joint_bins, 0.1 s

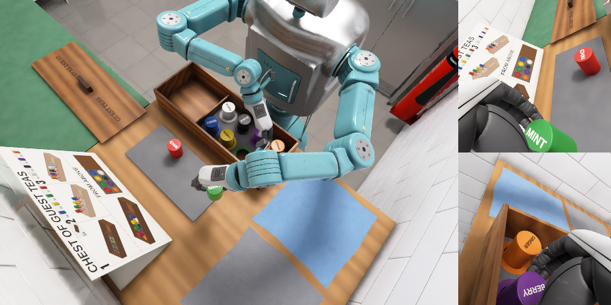R joints 109 10 -91 115 71 -59 51, 390 116 72, -9 3 -100, 47 88 -1, 40, tips 15 18 124, 22 72 125, 4 74 125. L joints 103 30 -62 66 90 -79 -20, 664 155 168, 0 0 -100, -57 82 0, 40, tips 15 -18 124, 21 -72 126, 4 -73 125. Torso joints 173. Base. Camera 818 319 844, -34 -27 -90, -67 74 3

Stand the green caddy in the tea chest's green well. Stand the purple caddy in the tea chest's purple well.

127 128 128 128 127 128 128 67 128 128 128 128 128 128 128 128 128 128 128 128 128 128 128 128 66 129 127 128 127 128 127 128 128 128 128 128 128 128
